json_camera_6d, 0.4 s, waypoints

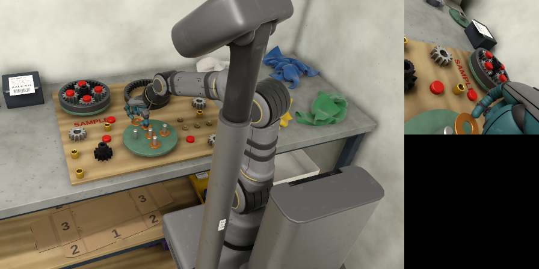R -201 -37 1153, -11 76 64, -78 -47 42, 18, tips 14 18 91, 14 59 92, 5 37 53. Base. Camera 814, 10 -77 -63
{"arm": {"position": [-0.201, -0.037, 1.153], "rotation": [-0.623, 0.453, -0.638, -0.775, -0.468, 0.424], "gripper": 0.018, "thumb": [0.014, 0.018, 0.091], "index": [0.014, 0.059, 0.092], "middle": [0.005, 0.037, 0.053]}, "base": [0.000, 0.000, 0.000]}

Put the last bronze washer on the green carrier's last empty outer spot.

{"arm": {"position": [-0.205, -0.035, 1.151], "rotation": [-0.622, 0.450, -0.641, -0.775, -0.470, 0.422], "gripper": 0.003, "thumb": [0.013, 0.022, 0.089], "index": [0.015, 0.052, 0.089], "middle": [0.005, 0.037, 0.053]}, "base": [0.000, 0.000, 0.000]}
